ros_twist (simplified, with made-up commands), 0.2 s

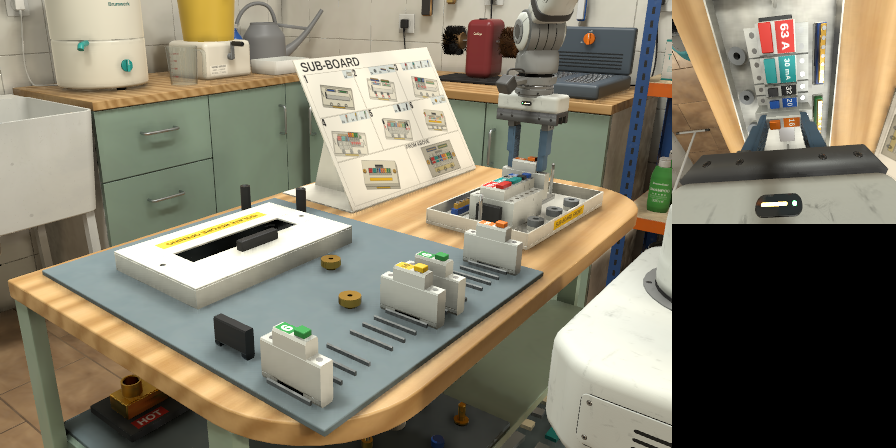R 453 -381 95, 0 0 -100, 100 -3 0, 44. Base. Camera -10 674 373, 62 -71 -34, -76 -65 -1

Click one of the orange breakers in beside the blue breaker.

twist: {linear: {x: 0.001, y: 0.001, z: -0.076}, angular: {x: 0.00, y: 0.00, z: 0.00}}
gripper: {position: 0.034}
cmd_vel: {linear: {x: 0.000, y: 0.000}, angular: {z: 0.00}}
